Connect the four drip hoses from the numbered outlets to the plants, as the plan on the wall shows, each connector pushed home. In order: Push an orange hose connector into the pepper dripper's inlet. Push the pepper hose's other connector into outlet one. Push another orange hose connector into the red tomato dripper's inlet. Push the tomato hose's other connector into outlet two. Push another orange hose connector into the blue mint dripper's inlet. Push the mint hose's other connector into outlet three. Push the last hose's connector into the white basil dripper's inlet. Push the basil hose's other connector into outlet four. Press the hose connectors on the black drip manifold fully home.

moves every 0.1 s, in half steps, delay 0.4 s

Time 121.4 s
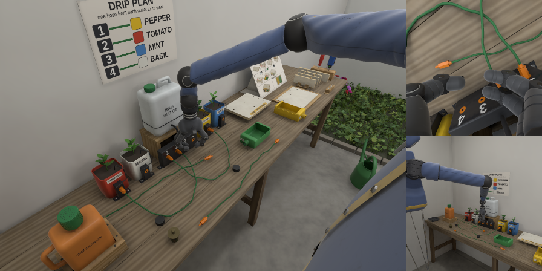C538 R485681459499600500401499487029t500474659i515525660m485525660e583549453

R512496502500538500500
R515496501500538500500e510510501
R513498498500538500500e508508501
R513498498500538500500
R515500501500538500500
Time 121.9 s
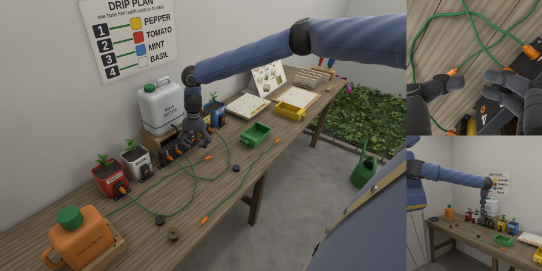C538 R489681460499600500403499523029t500474659i515525660m485525660e589553453

R516502501500536500500
R516504501500536500500
R519510500498538499500
R521520500500538500500
R525528502500538500500
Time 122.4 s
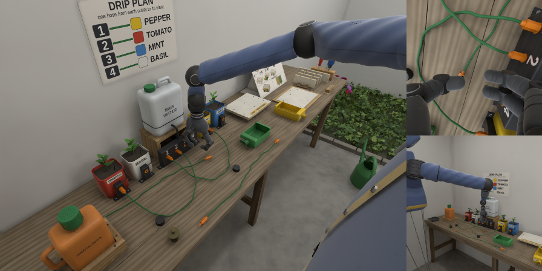C538 R493681461499600501417499556029t500474659i515525660m485525660e593555454

R528540499500534500500e516528495
R528548499500526500500
R520540498500516500500
R511520497
hold
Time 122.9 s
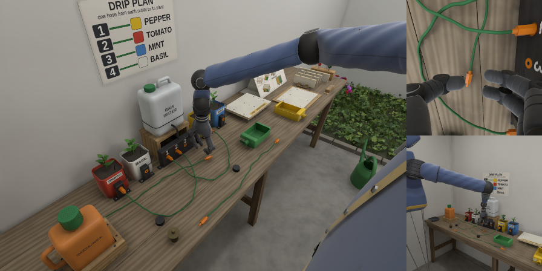C538 R499688461500600500441500581029t500474659i515525660m485525660e599562453

hold
R501514498
R502532501502502501500
R502538501
R502532501
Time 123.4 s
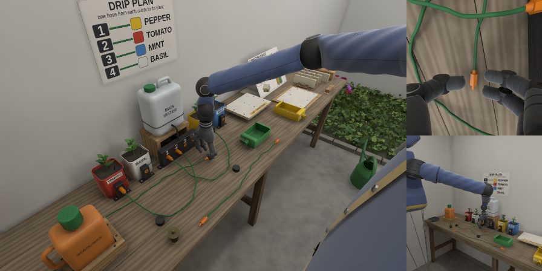C538 R502694461500600500447500585029t500474659i515525660m485525660e600565452

R503526499
R501522496
hold
R501500498
hold
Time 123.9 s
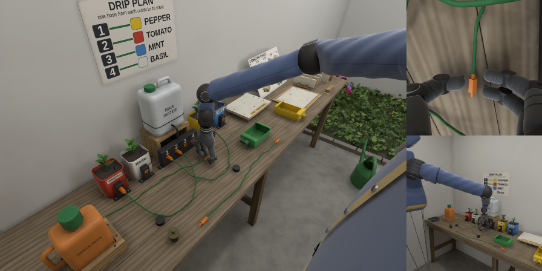C538 R502703462500600500448500585029t500474659i515525660m485525660e599569451

Rt500503500i500496500m500496500
Rt500504500
Ri500495500m500496500
Rt500503500i500495500m500496500
Rt500503500i500495500m500496500
Ri500495500m500496500
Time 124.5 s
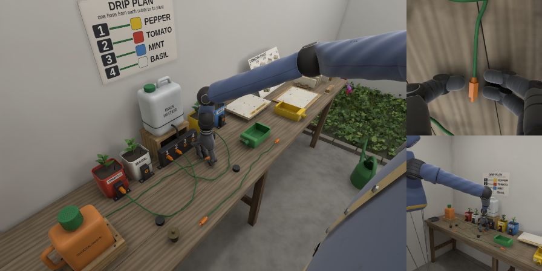C538 R502705462499600500448499585025t500475658i515523660m485523660e599571450

Rt500503500i500495500m500496500
Rt500503500i500495500m500496500
Rt500504500i500495500m500496500
Rt500499500i500495500m500501500
Rt500498500i500495500m500501500
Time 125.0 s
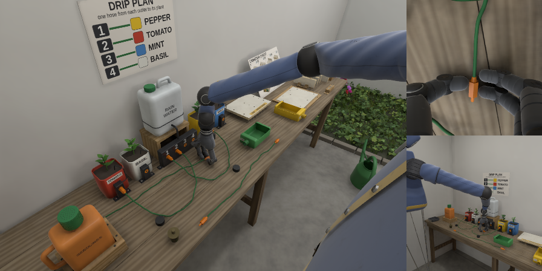C538 R502705462499600501448499585014t500480658i515516660m485517659e599571450

Rt500500501i500499500m500499500
Rt500509496i500495496m500493497
Rt500517491i500489493m500486494
Rt500522486i500483489m500482490
R499490497t500521487
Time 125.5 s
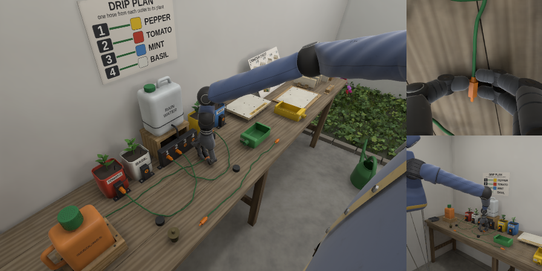C538 R502705462499600501448499585011t500480658i515510660m485516660e599571450

R499480497e492488504
R501468498t500517490i500485492m500484492
R501464496t500514493i500488494m500487494
R501466496t500514492
R499470497i500487493m500486493
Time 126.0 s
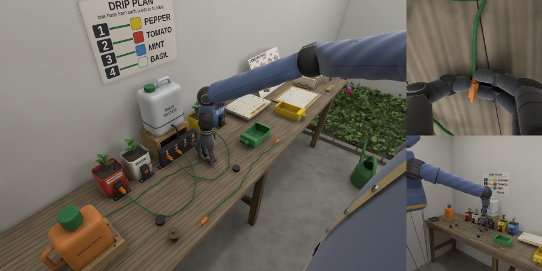C538 R502705462499600501448499585005t500484657i515510659m485514659e599571450

R499482497
R499492497
hold
hold
hold
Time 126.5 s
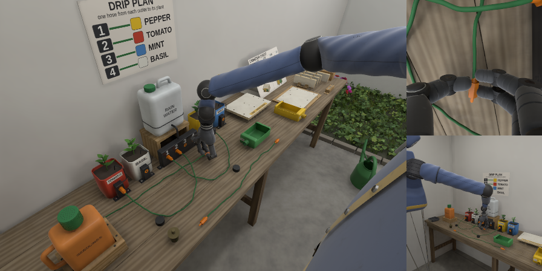C538 R502697462499600501448499585005t500484657i515510660m485514660e601566452

hold
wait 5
R503472511499500497500
R509446530499496497500
R524430550500488500500t500516491i500486492m500485492
R541428562500480500500t500515492i500487493m500486493e534450517
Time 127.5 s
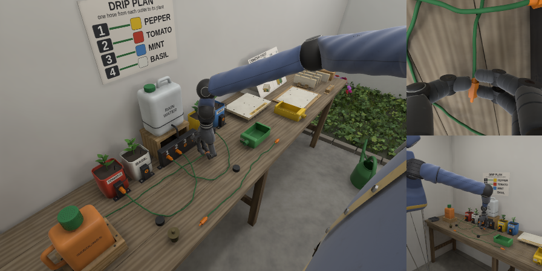C538 R502696462499600501448499585005t500484657i515510660m485514660e600566452

R550428567500478500500t500516491i500486492m500485492e539446517
R551428569500476500500t500518489i500484491m500484491
R553430570501474498500t500520488i500483490m500482490
R551430569499474497500t500520487i500482489m500481489
R551430569500476500500t500520487
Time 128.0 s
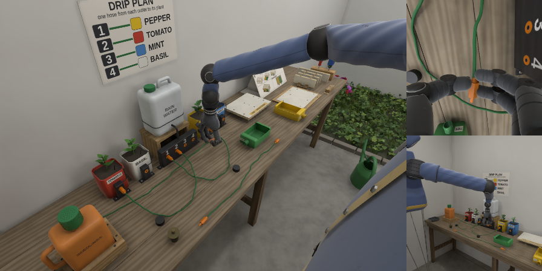C538 R510680476500600500438500578005t500484658i515510660m485514660e608554456

R554428568500476500500e534454507
R554428568501474498500e526450504
R551426569501474498500e513432506
R552428567501476498500e507418504
R551428569500476500500e507426504
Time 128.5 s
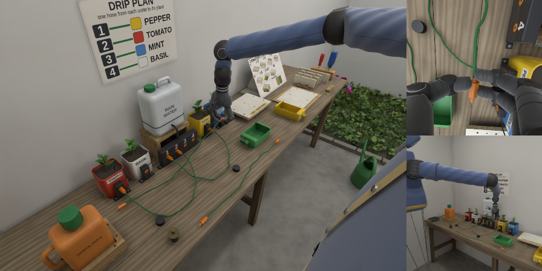C538 R523664493500600500423500563005t500485657i515510660m485514660e618545458

R553426570500476500500
R555430569501476498500e503440499
R553428570501474498500e494442498
R551426569501474498500e494462498
R552428567501474498500e494474498
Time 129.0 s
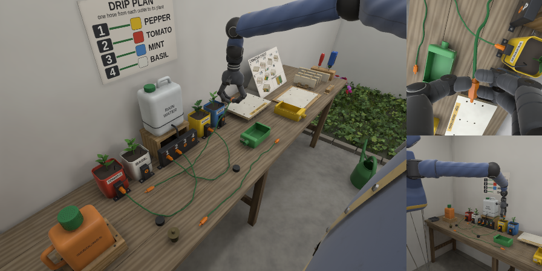C538 R537645512500600500410500543005t500485657i515510660m485514660e625525459

R552426567501474498500e486470498
R550424560501472498500e480468498
R548418553501470498500e485466495
R539414534501466498500e489464494
R531416508501464498500e498460493
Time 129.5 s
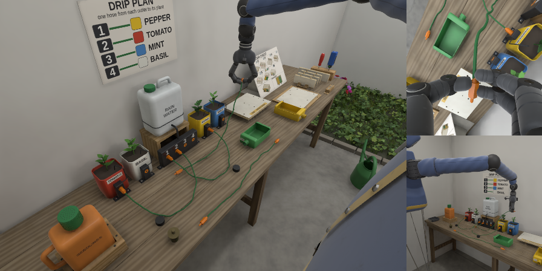C538 R552627531500600500402500520005t500485657i515510660m485514660e628512458

R512426475501462498500
R496444448501462498500e516458490
R479484441500462500500e506468494
R472524445498464499500e494492498
R469562460498468499500
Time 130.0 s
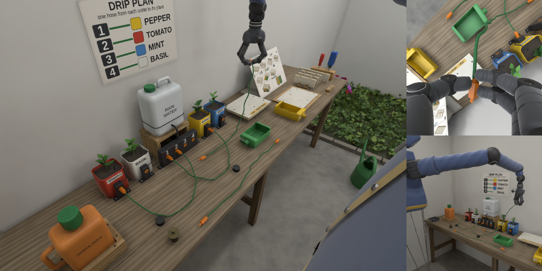C538 R563604539500600500401500485005t500485657i515510660m485514660e631498456

R469582477498474499500
R474588489500480500500
R477586494500484500500
R479584493499484502500
R479584493501484503500
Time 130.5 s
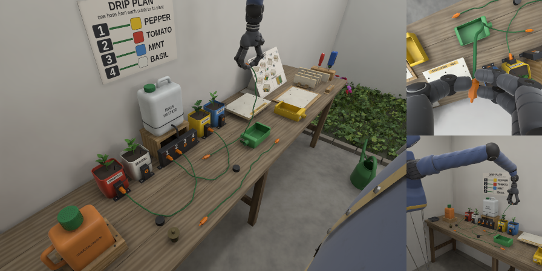C538 R555613528501600500411501455005t500485657i515510660m485514660e631497455

R478584495501486503500
R478584497501486503500e460566508
R478586497502486501500e466576508
R478586497502486501500
R478586497500486500500
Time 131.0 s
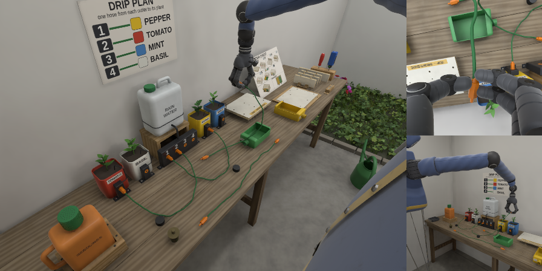C538 R549637528501600499418500442005t500485657i515510660m485514660e623509458

R478586495498484499500
R478582495499486497500
R480582496497486497500
R484576497497488497500
R487572496499490497500
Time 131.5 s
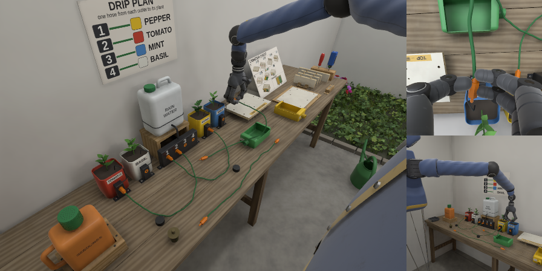C538 R544659528502600498426500433005t500485657i515510660m485514660e614523459

R489566494499492496500e437576481
R493562496499494496500
R496554494501496498500t500519488i500483490m500482490
R497544495t500516491i500486492m500485492
R500524494502498501500t500516490i500485492m500484492
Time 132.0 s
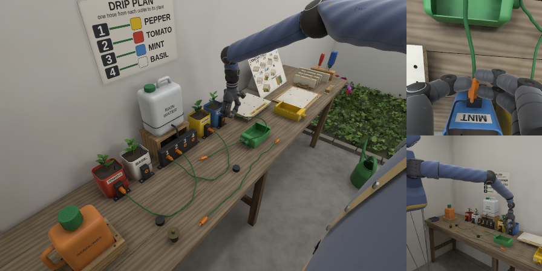C538 R539683528506600495435500424004t500485657i515510660m485514660e595542456

R500506494t500514492i500487493m500486493
Rt500517490i500485491m500484491
Rt500515491i500486492m500486492
hold
hold
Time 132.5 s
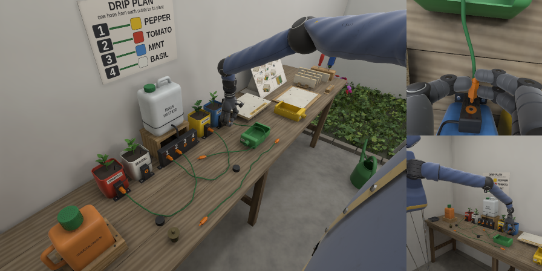C538 R539693528507600495437500422005t500485658i515510660m485514660e589551454

hold
hold
hold
hold
hold
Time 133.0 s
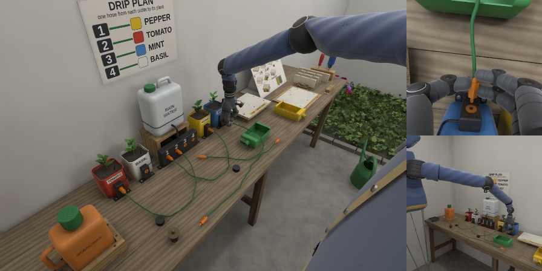C538 R539693528507600495437500422005t500485658i515510660m485514660e589551454

hold
hold
hold
hold
hold
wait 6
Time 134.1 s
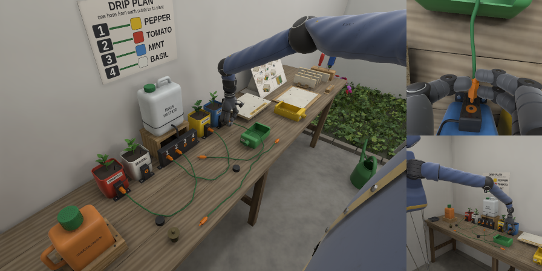C538 R539693528507600495437500422005t500485658i515510660m485514660e589551454

R496496499501498503500
R493496502503498505500
R495494503
R495494503
R495496503502500501500
R496498501
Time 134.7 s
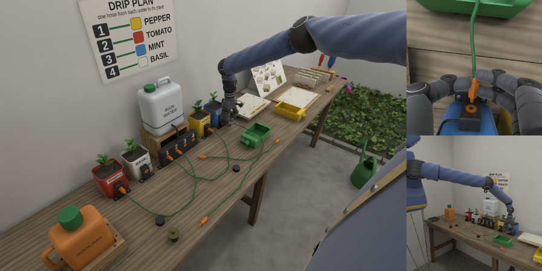C538 R538693528506600495437500422005t500485658i515510660m485514660e590551454

R496496501
R493494502
R489494507
R486496510t500517490i500485491m500484492
R484494511t500519489i500483490m500482491
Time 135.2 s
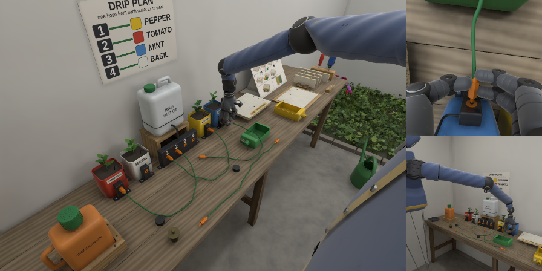C538 R536693530504600496438500422005t500485658i515510660m485514660e589551454

R484494510t500520487i500482489m500480489
R487494508t500520487
R490494505i500481488
Rt500520487
hold
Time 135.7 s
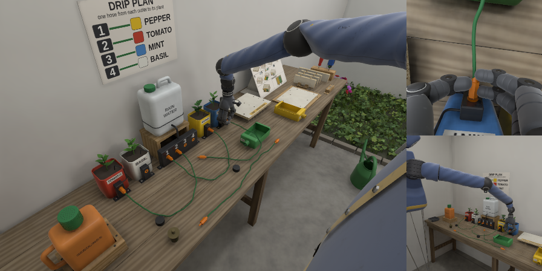C538 R534693532504600496438500422005t500485658i515510660m485515661e583554452

R496496501
R499498497
R499498497
hold
hold
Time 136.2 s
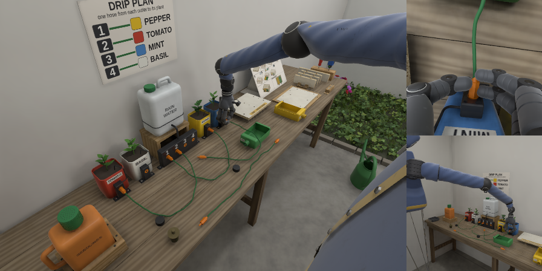C538 R534693532504600497438500422005t500485657i515510660m485515661e583554452

Rt500518489i500483490m500482490
Rt500510494i500493494m500490494
Rt500499500i500504499m500500499
Rt500495501i500508500m500503499
Ri500507500m500503499
Rt500496501i500505500
Ri500502500m500503500
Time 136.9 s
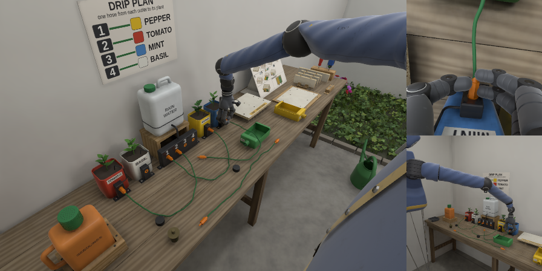C538 R534693532504600497438500422006t500485657i515511660m485515661e584554452

R502494494t500500501
R502482492t500494500i500506500m500510501
R505462491t500495500m500510501
R506450477500492500500m500506500
R502448448500480500500m500501500
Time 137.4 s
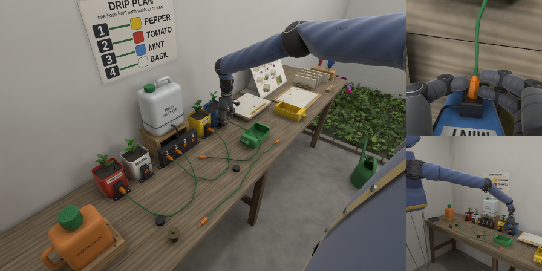C538 R533693532504600496438500422016t500479659i515519660m485517659e583554452

R494456422500474500500m500498500
R480466407498470499500e531454508
R465480400498472499500
R452488402499476502500
R445494404499480502500
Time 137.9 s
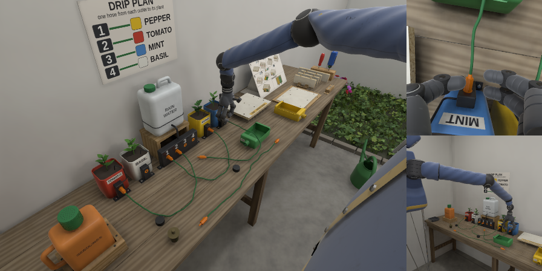C538 R534685527504600497443500418029t500474659i515525660m485527660e593544456

R442496406499482504500
R442498407499484504500e478502497
R442496406499484504500e474498496
R442498407499484504500e470502495
R446506409501484504500
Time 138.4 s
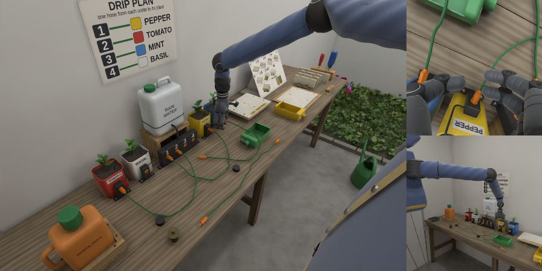C538 R522680500504600500466501406028t500474659i515525660m485525660e600534458

R450520414499486502500
R455538424499488502500
R463548440499490502500
R476550457500492500500
R490538474e471524491
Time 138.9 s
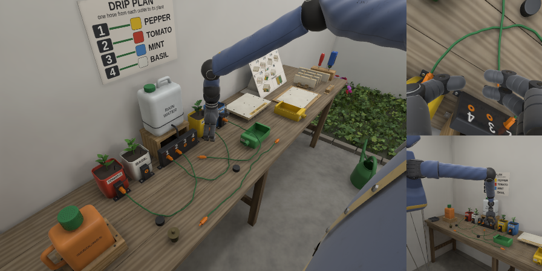C538 R508681479501600500479500402028t500474659i515525660m485525660e595533457

R497516489499498502500e489512496
hold
R501496498
hold
hold
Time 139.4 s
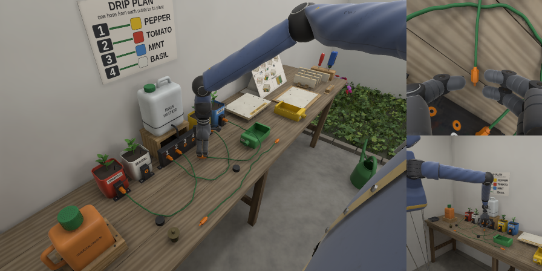C538 R499694465501600500487500401028t500474659i515525660m485525660e585541455

R501514496500498500500
R504532495503496499500
R503540497
R501534496500498500500
R503530497
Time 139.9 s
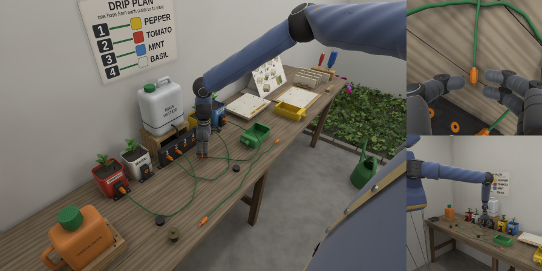C538 R499694465500600500487500401028t500474659i515525660m485525660e585541455

R501522498
R501510498
hold
hold
Rt500504500i500496500m500496500
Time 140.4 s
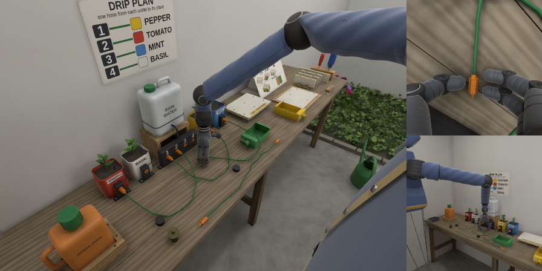C538 R500703464501600500490500401028t500474659i515525660m485525660e583548453

Ri500495500m500495500
Rt500504500i500495500m500495500
Rt500503500i500495500m500495500
Ri500495500m500495500
Rt500503500i500495500m500495500
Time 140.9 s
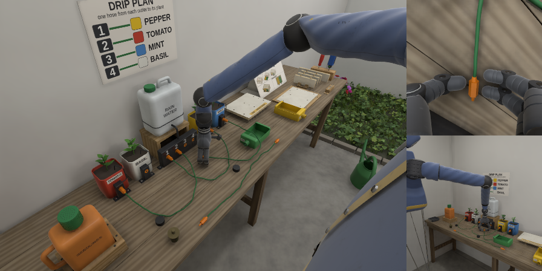C538 R500705465500600500490500401024t500476659i515523660m485523660e583549453

Rt500503500i500495500m500495500
Rt500501500i500495500m500499500
Rt500498500i500495500m500501500
Ri500495500
Ri500495500
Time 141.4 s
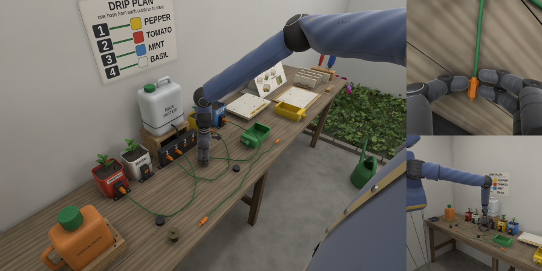C538 R500705464500600500490500401013t500480659i515515660m485516660e583549453

Ri500495500
Ri500495500
Ri500495500
Rt500510496i500494496m500493497
Rt500518491i500489492m500487493
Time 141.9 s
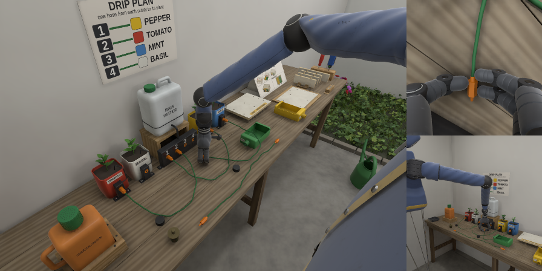C538 R500705464500600500490500401011t500479659i515509660m485516660e583549453

Rt500524485i500483488m500482489
R499490496t500523486m500482490
R499480496
R501470498t500520488i500483490m500484492
R501464498t500518490i500486492m500486494
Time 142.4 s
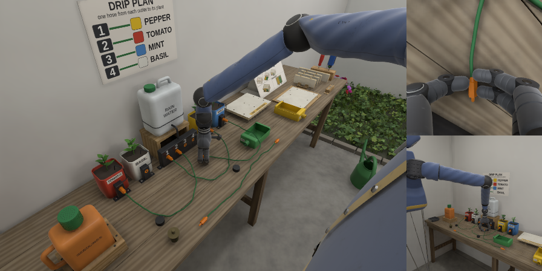C538 R500705465500600500490500401006t500481658i515506660m485514659e583549453

R499464497t500516491i500487493m500487494
R499470497i500486492e499482502
R499482496t500517490
hold
hold
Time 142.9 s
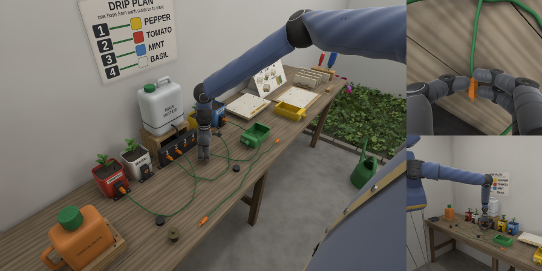C538 R500698465500600500490500401006t500482659i515507660m485514660e585545454

hold
hold
R499468497502502501500
R495438496502506501500
R489414494500514500500t500518490i500485491m500485493
R489410490500522500500e511458506
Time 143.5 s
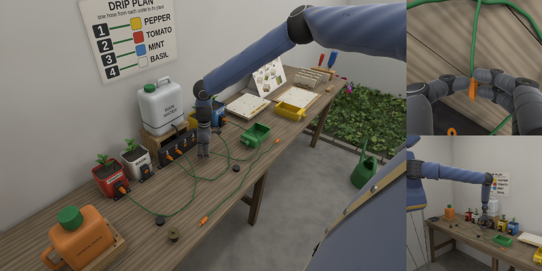C538 R500696464500600500490500401006t500482659i515507660m485514660e585543454

R484422491500530500500t500520488i500483490m500484492
R480450489498534499500t500522486i500482489m500482490
R478496491498536499500t500523485i500481488m500481489
R477532494498536499500
R471546499501536498500
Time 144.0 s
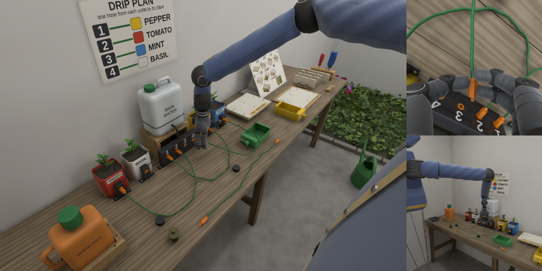C538 R497677463499600501474501404006t500482659i515507660m485514660e589533456

R464540507500536500500
R459534516500534500500
R462534521502532501500
R469538517502522501500e462536481
R484540510502512501500e471532484
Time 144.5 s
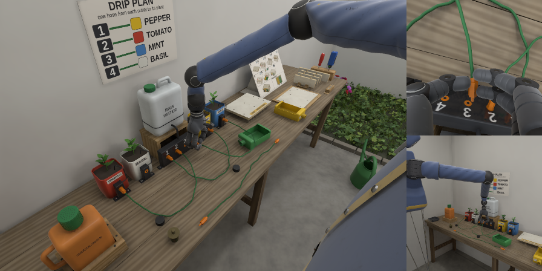C538 R489683463500600500443500418005t500483659i515507661m485514660e582541454

R493524502
hold
R501496498
hold
hold
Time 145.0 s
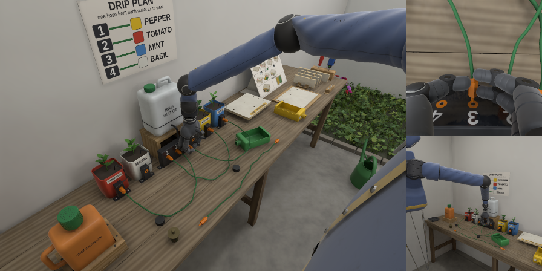C538 R483693468500600500429500429005t500483659i515507661m485514660e574550450

hold
hold
hold
hold
hold
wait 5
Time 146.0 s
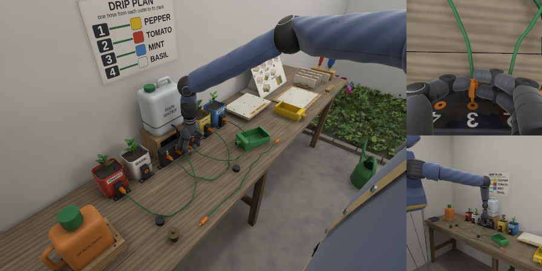C538 R483693468500600500430500429005t500483659i515507661m485514660e574550450

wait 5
R499496497500498500500
R496498501
R492498504
R492496506
R490496505
R490496505500500500500
R493494502
R496492501
R496492501
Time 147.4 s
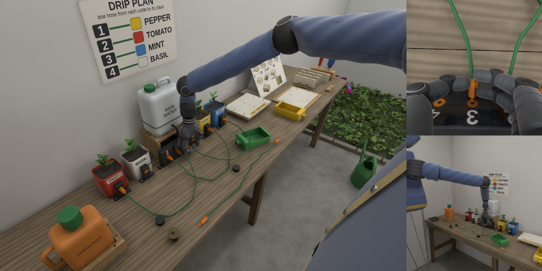C538 R481693469500600500430500428005t500483659i515507661m485514660e572550450

R495492503
hold
R496492501
hold
hold
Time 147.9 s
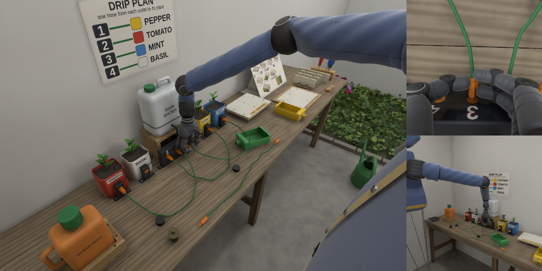C538 R480693470500600500430500428005t500483659i515507661m485514660e571550449

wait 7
R492492504
R489492507
R487492508
R484490510
R484490510
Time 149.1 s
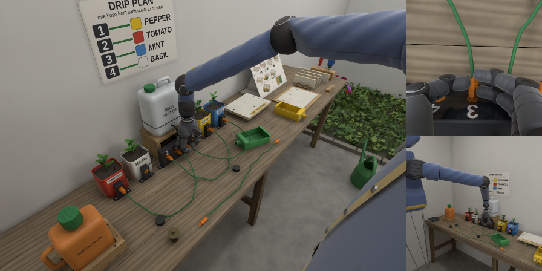C538 R480693470500600500430500428005t500483659i515507661m485514660e571550449

R486490510
R489490509
hold
R494492504
R498494499
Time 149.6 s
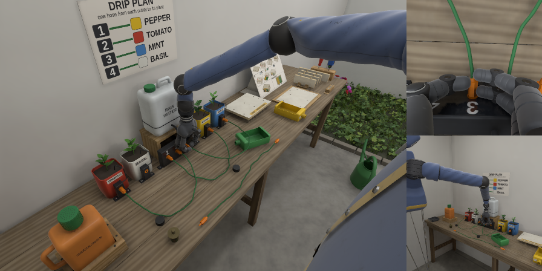C538 R479693471500600500431500428005t500483659i515507661m485514660e570550449

R499494497
hold
hold
Rt500521486i500483488m500483490
Rt500512493i500494494m500491495
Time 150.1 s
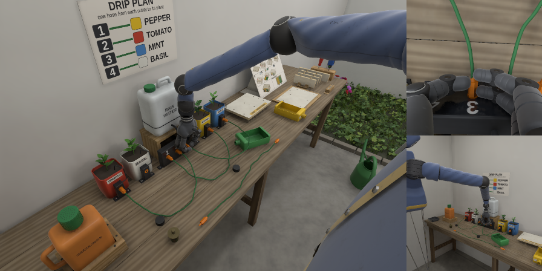C538 R479693471499600501432500427005t500483659i515507661m485514660e570550449

Rt500502498i500506498m500501499
Rt500498500i500510500m500504500
Ri500510500m500504500
Rt500498500i500507500m500503499
Ri500502500
hold
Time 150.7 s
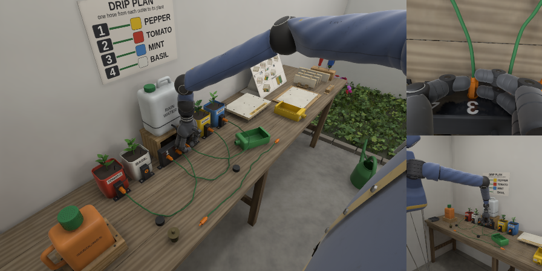C538 R479693471499600501431500427010t500482659i515513660m485516660e571550449

R499482497t500494500i500506500m500510500
R500460494i500506500m500511500
R502448475500494500500m500510500
R501450446498480499500e502464507
R502460423499468497500m500500501
